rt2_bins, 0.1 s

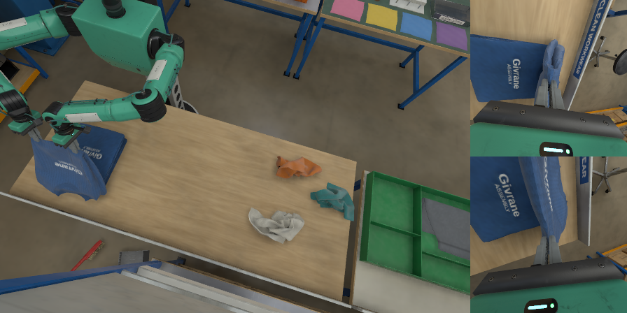R 627 -194 1089, 31 1 -95, 95 1 31, 4. L 624 -7 1093, 31 1 -95, 95 2 31, 4. Base. Camera 844 722 2123, -38 -4 -93, -30 95 8

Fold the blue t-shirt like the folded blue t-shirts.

0 124 128 124 128 127 128 255 123 129 124 128 128 128 255 128 128 128
